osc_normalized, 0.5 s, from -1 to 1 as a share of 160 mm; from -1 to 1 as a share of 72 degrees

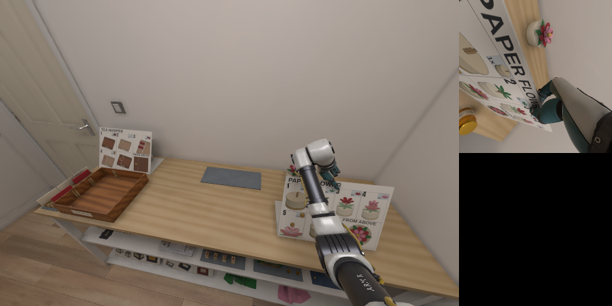R 445 -540 260, -55 -51 -67, 84 -35 -42, 0, tips 14 42 123, 22 54 126, 6 54 124, -10 43 56, -22 42 51. Base. Camera 81 -21 746, 81 -14 -57, -18 -98 0

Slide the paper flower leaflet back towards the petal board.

[0.207, 0.571, 0.001, 0.000, 0.003, 0.008, 1.00, 0.000, 0.000, 0.000, 0.001, 0.006, 0.004, 0.000, 0.000, 0.000, 0.000, 0.000, 0.000, 0.000, 0.000, 0.000, 0.000, 0.000, 0.000]
